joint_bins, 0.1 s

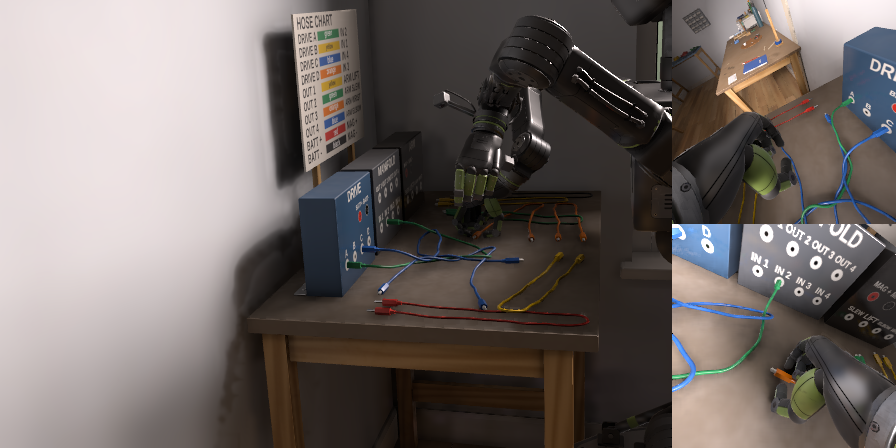R joints 111 24 -123 130 -130 70 -48, 411 -49 -5, 4 19 -98, 98 -19 0, 13, tips 17 27 106, 17 67 107, 6 43 74, -10 40 66, -22 39 60. L joints 134 32 -120 122 -80 103 -9, 399 213 138, 24 0 -97, 1 -100 0, 9, tips 18 -30 107, 18 -64 108, 7 -43 74, -10 -40 66, -21 -39 59. Torso joints 256. Base. Camera 142 1651 504, 32 -91 -26, -95 -31 -7

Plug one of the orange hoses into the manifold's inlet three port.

128 128 128 128 128 128 128 30 128 130 128 128 126 128 128 128 128 128 128 128 128 128 128 128 128 128 128 128 128 128 24 128 128 128 128 128 128 128 128 128 128 128 128 128 128 128 128 128 128 128
